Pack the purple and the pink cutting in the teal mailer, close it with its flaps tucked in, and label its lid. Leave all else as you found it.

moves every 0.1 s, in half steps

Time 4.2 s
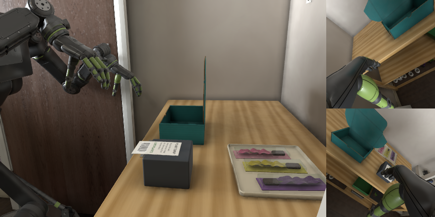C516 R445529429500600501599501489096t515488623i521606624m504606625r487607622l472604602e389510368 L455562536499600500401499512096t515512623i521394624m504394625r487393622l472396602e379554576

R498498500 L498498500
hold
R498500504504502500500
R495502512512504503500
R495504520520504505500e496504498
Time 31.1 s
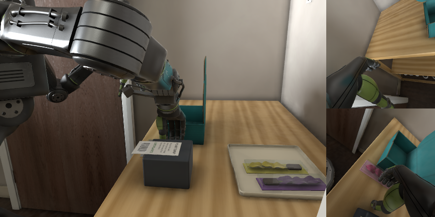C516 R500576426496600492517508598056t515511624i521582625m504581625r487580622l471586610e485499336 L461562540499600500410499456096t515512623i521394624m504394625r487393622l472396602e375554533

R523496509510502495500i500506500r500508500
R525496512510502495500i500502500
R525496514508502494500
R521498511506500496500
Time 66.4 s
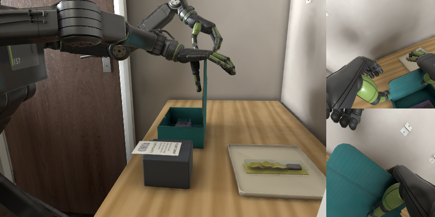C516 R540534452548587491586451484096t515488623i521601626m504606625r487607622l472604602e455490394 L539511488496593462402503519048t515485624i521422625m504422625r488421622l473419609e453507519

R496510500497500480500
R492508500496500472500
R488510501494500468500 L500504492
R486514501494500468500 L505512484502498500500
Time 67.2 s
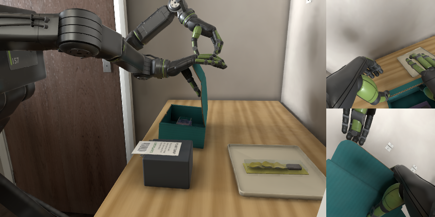C516 R536534452578561486560421489096t515487623i521601626m504607625r487607622l472604602e455496396 L539515482497593463402503518048t515485624i521422625m504422625r488421622l473419609e453510516

R492546502497500476500 L496530466
R494536502497500480500 L494534472
R496532500499500484500 L491536479
R498528498499500488500 L493536486
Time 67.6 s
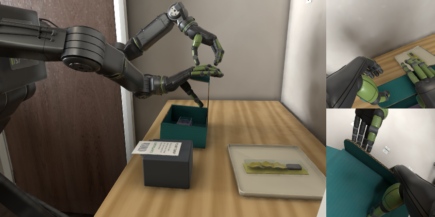C516 R536542452585550485549413491096t515487623i521601626m504607625r487607622l472604602e454504400 L538523476496593463402503518048t515485624i521422625m504422625r488421622l473419609e452516514

R498518498 L496522492
hold
Ri500504499
Ri500505499
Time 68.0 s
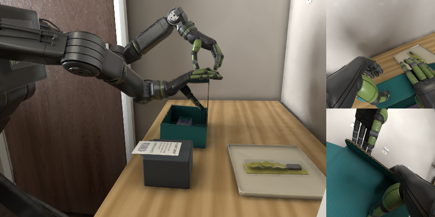C516 R536544453587548484547412491096t515487623i521603625m504607625r487607622l472604602e454507401 L538526475496593463402503518048t515485624i521422625m504422625r488421622l473419609e451518513

Rt500506502i500502500m500494500r500494500l500496502 L498500500t500494500i500506500m500506500r500506500l500505500
Rt500512502m500488500r500488500l500491505 L494512500498500500500t500488500i500512500m500512500r500512500l500511500
R498500498500500498500t500511501m500488500r500489500l500493504 L490526501i500512500m500511500r500512500l500511500
Rt500511500m500488500r500489500l501494503 L486532501t500497500i500501500m500501500r500506500
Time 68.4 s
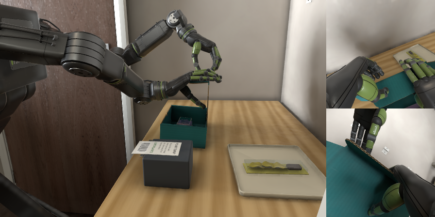C516 R536544453587548484547412491090t515496625i521605624m504598625r487598622l472598606e454507401 L537528475496593462402503518032t515477624i521430625m504430626r488430622l473427609e450521514

R498500494t500509500m500488500r500488500l501502499 L486528501500502500500t501488498i500505499m500503499r500503500l500504500e489522513
R495492476502502506500t500510500m500488500r500489500 L488532501t500498500i500502500m500502500r500501500e489518519
R491484451503502512500t500511500m500488500r500488500 L490538499m500501500e489518515
R484482423503500518500t499510500m500495500r500495500 L492538498t499496499i500501500m500501499r500502499l500503500
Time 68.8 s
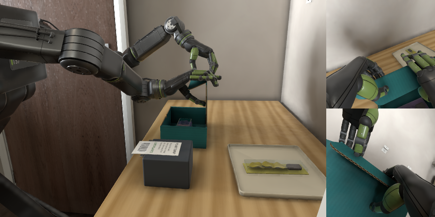C516 R535543448585551484550414490068t516509625i521604625m504581626r487582622l473599605e454504395 L535534476496592462402504519024t518473624i521434625m504433625r488433622l472432609e448525517

R480490405505500522500t499498500i501500500r500499500 L494532498t498492498i500504499m500503499l500500499
R476492392506500526500t500504499i500494501m500498499r500505500 L496526498t498494499i500503499l500504500
R476494390506500528500t501506499i500494502m500497499e478460391 L498522498m500502500
R480492391504500530500t501508499i500496501e470456396 L500518498t498499500i500503499
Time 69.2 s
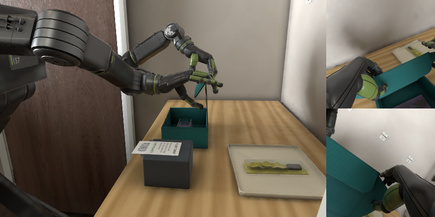C516 R530542427574566487565425487057t515515624i521596627m504577625r487584622l473599605e452496371 L534539475496592462402504519017t517468623i521435625m504435625r488435621l472436609e447527518

R486494399504500530500t500501500i500504498m500499500r500495500l500496502e465462406 L500514498
R492494437503500518500t499500500i500497498r500495500l500490504e473476442 L498510498t498498500
R497496478502500506500i500497498r500495500l500490504 Lt499495499i499503500m500502500l500501500
R498502500500500502500i500495498r500497500l500490502 Lt500494499i499504500
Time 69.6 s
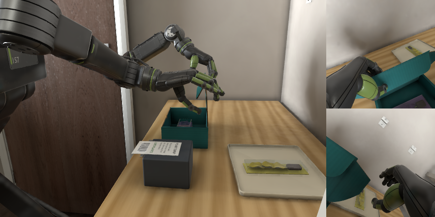C516 R527542413564576489575435486052t515518624i521592626m504576625r488579622l473591609e446491358 L535540475496592462402504519017t517468623i521436625m504436625r488435621l472437609e446528518

R500498504i500492499l500488501 Lt500495499
Ri500488500l500495500 Lt499498500i500503500
Ri500488500l500496500 Lt499501501i500501500
Rt501508499i500497500m500498500l500498500 Lt499502501m499500500
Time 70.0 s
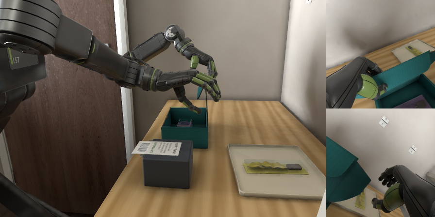C516 R528542413564576489575435486046t515518624i521580625m504576625r487577622l473581609e446491358 L535540475496592462402504519016t517467624i521436625m504437625r488435621l472438609e446528517

R504496500500498502500t500499500i500496500m500500501 Lt499501500m500499500
R526484498499494514500t500505500i500496500m500499500 L494504500t500499499i500501500m501500500
R548468495501488524500t500496501i500497500m500501500 L492504502t500499499i500499500m501499500r500499500l500499500
R550464497503486524500 Lt500501500i500497500m500497500r500496500l500496500
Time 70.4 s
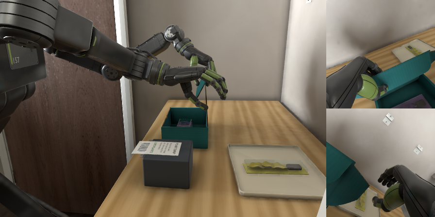C516 R533539413557582492581443490040t515521624i521576625m504575625r487577622l473579609e446487358 L534540475496592462402504519019t517470624i521435626m505435625r488434621l472438609e446528518

R540472500503488518500e501470510 L494502502t500503500i500495500m500495500r500494500l500494500e497502510
R522482503 L494502500t498518501i500484500m500486500r500485500l500480500e499500510
L494502502t498533499i500472498m500471499r500476501l499473498
R498496500500500500500 Lt497535498i500474498m500477500
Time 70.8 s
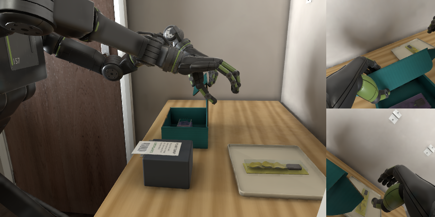C516 R538536413550587496586450493044t515518625i521576625m504576625r487577622l473579609e446483359 L534541475496593462402503519042t517481625i521423626m505425625r487423621l472423610e446529519

Lt497528496i500487500r500487500l501490498
L494496500t499507499i500498500
Lt501495501i500502501
Lt501490502l500499500
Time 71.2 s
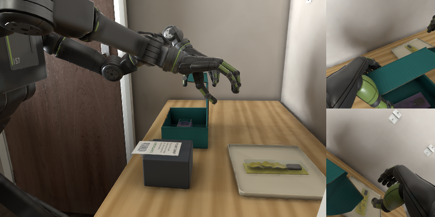C516 R538536413550587496586450493044t515518625i521576625m504576625r487577622l473579610e446483359 L533541475496593462402503519088t515508623i521405625m504406625r487405622l473407608e445529520

L496498500l500498499
Lt500496501l500498499
L496498502
L496498502
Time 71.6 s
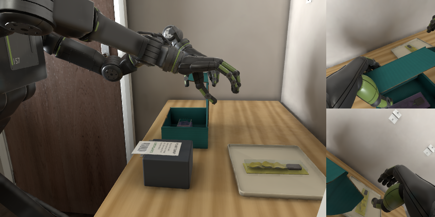C516 R538536413550587496586450493044t515518625i521576625m504576625r487577622l473579610e446483359 L533541476496593462402503519081t515501624i521405626m504406625r487405622l473408608e445529520

L494498502
hold
L496498504
L497496520
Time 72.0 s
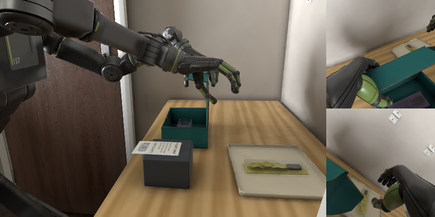C516 R538536413550587496586450493044t515518625i521576625m504576625r487577622l473579610e446483359 L532541476496593462402503519080t515501624i521405626m504406625r487405622l473408608e445530520

L502494542
L506492568498500496500
L511490589498500492500
L516492597499500488500
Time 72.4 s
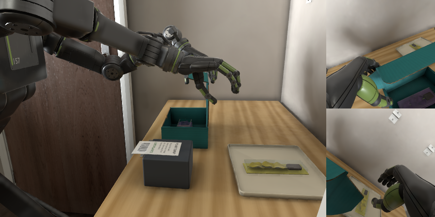C516 R538536413550587496586450493044t515518625i521576625m504576625r487577622l473579609e446483359 L534540489498592462402506519080t515501624i521405626m504406625r487405622l473408608e444529527

L521492593497498484500
L518494577497498484500
L511496557499500488500
L504496530
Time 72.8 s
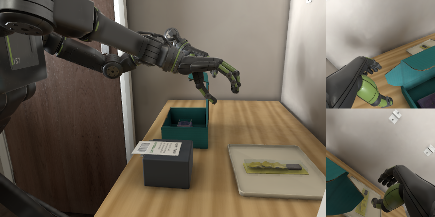C516 R538536413550587496586450493044t515518625i521576625m504576625r487577622l473579609e446483359 L538539506508591460403516518080t515501624i521405626m504406625r487405622l473408608e441528533

L499496510
L498496500
hold
hold
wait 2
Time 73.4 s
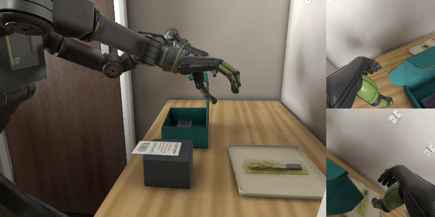C516 R538536413550587496586450493044t515518625i521576625m504576625r487577622l473579610e446483359 L539539507508591460403517518080t515501624i521405626m504406625r487405622l473408608e442528534

hold
R496498500
hold
R498498500
hold
L502496498502500496500t500488500i500511500m500512500r500511500l499513501
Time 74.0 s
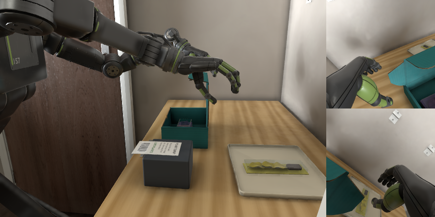C516 R538536413550587496586450493044t515518625i521576625m504576625r487577622l473579610e446483359 L539539507509591460403517518079t515500624i521406626m504406625r487405622l473408608e442528534

L512496497507500488500
L520496493511498483500t500489500i500510500m500512500r500511500
L529494492515498477500t500491500i500510500m499505500r500506500
L535494490518498473500t500497500i500504500m499505500r500505500
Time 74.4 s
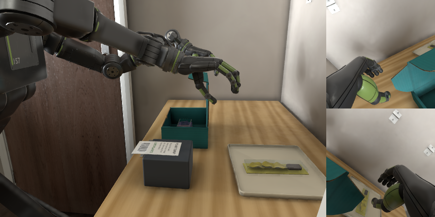C516 R538536413550587496586450493044t515518625i521576625m504576625r487577622l473579610e446483359 L545538506522592469406529520050t515486625i521421626m504420625r487419622l472421609e442528532

L537494488518498471500t500497500i500505500m500504500r500505500
L535494490518496471500t500500499m500501500
L535494492518496471500t500492499i500506499m500502499
L529496492516498475500t500497500i500502500m500501500
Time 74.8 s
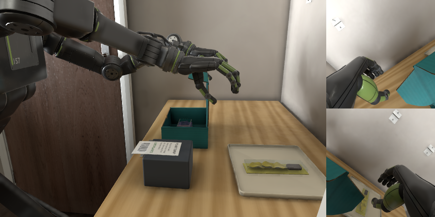C516 R538536413550587496586450493044t515518625i521576625m504576625r487577622l473579609e446483359 L554538505542589481414545523042t515481624i521426625m504423625r487423622l472421609e442530529

L522498493513498481500t500493500i500504500m500503500
L512498495509498488500t500502500i500498500m500500501
L504496496
L498496498500500498500m500499500
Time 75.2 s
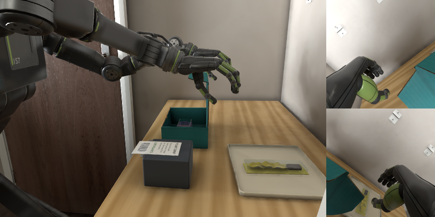C516 R538536413550587496586450493044t515518625i521576625m504576625r487577622l473579609e446483359 L557538504548587486417550525042t515481624i521425625m504424626r487423622l472421609e443530527

hold
hold
R513506513502496500500 L488504493500496500500
R525516525502492500500 L479510487500490500500
